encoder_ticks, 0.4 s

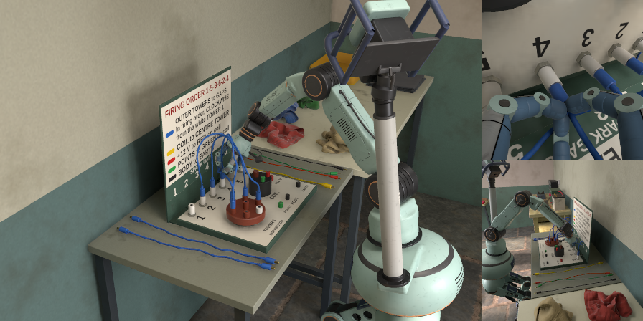R joints 20 31 91 53 49 -114, 576 -69 92, 37 45 -81, 41 71 58, 3, tips 0 -4 129, 11 6 133, -11 4 133. Torso joints 193. Base. Camera -289 1432 1048, 41 -78 -47, -88 -47 0
2275,2396,3087,2653,2602,747,3,0,-4,129,11,6,133,-11,4,133,193,0,0,2048

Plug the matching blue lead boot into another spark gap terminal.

2274,2389,3087,2643,2607,761,0,0,0,126,-4,-2,122,7,-4,121,193,0,0,2048
